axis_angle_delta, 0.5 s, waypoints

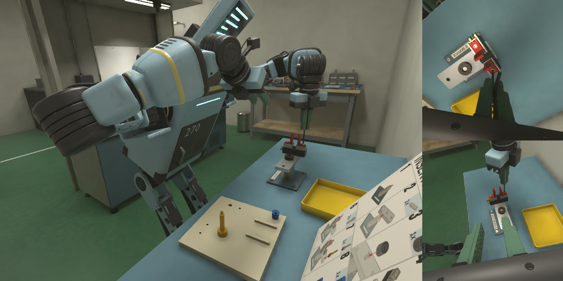R 410 -117 326, 17 78 -61, 99 -16 7, 28. L 506 101 200, 0 1 -100, 78 62 1, 4. Base. Camera 625 -714 434, -51 79 -34, 85 53 -4

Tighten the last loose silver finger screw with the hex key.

right position: 0.0 0.0 0.0
left position: -0.2 -0.1 -0.1; rotation: 0.00 0.02 -1.00 66.7; gripper: 0.5
base: 0.0 0.0 0.0
